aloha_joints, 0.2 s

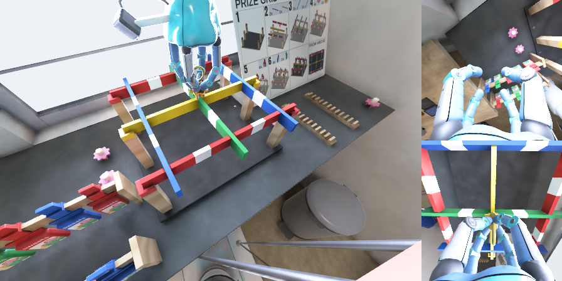R joints 86 36 -94 103 -92 68 -63, 400 -91 940, -2 0 -100, 84 -55 -2, 9, tips 0 -8 122, 11 0 123, 0 15 123, -11 0 123. L joints 62 70 -61 121 -94 88 0, 386 284 1016, 0 0 -100, 45 -89 -1, 49, tips 0 31 123, 31 0 123, 0 -31 123, -31 0 123. Torso joints 526. Base. Head -20 54. Camera 145 -25 1110, 55 -20 -81, -34 -94 0
[1.084, 1.223, -1.061, 2.111, -1.634, 1.544, -0.002, 0.38, 0.000, 0.031, 0.123, 0.031, 0.000, 0.123, 0.000, -0.031, 0.123, -0.031, 0.000, 0.123, 1.508, 0.630, -1.645, 1.794, -1.605, 1.193, -1.105, 0.07, 0.000, -0.008, 0.122, 0.011, 0.000, 0.123, 0.000, 0.015, 0.123, -0.011, 0.000, 0.123, 0.526, 0.000, 0.000, 0.000, -0.350, 0.941]

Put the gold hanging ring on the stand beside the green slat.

[1.084, 1.223, -1.061, 2.111, -1.634, 1.544, -0.001, 0.38, 0.000, 0.030, 0.123, 0.031, 0.000, 0.123, 0.000, -0.031, 0.123, -0.031, 0.000, 0.123, 1.500, 0.623, -1.651, 1.789, -1.614, 1.186, -1.103, 0.00, 0.000, 0.005, 0.114, -0.012, 0.003, 0.108, 0.000, -0.010, 0.107, 0.012, 0.003, 0.107, 0.526, 0.000, 0.000, 0.000, -0.351, 0.941]
